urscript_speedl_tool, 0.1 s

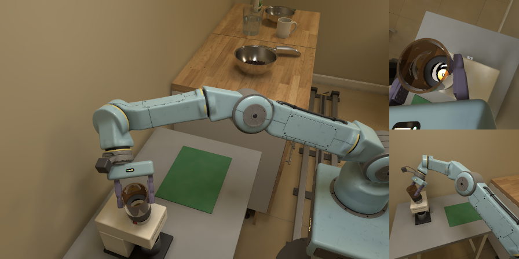R -164 567 406, 13 66 -74, -98 0 -18, 59. Base. Camera 813, 0 65 76, 100 0 0

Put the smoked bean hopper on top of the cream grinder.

speedl(in_tool([-0.022, 0.002, 0.030, 0.00, -0.04, 0.00]), a=5)
rq_move(80)
set_base([0.000, 0.000, 0.00])
